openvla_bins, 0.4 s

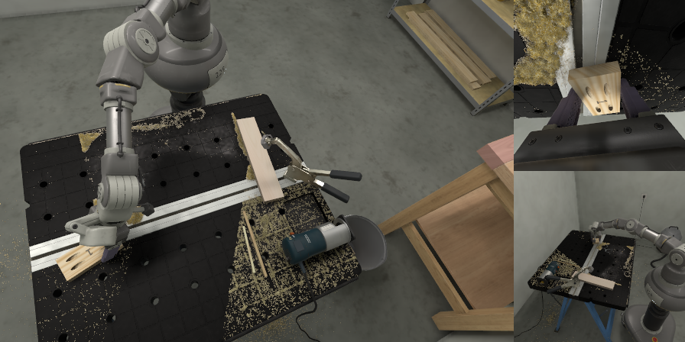R -399 189 748, -49 65 58, 63 72 -27, 63. Camera 823, 16 -47 -87

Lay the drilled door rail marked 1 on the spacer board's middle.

164 91 123 132 117 107 144
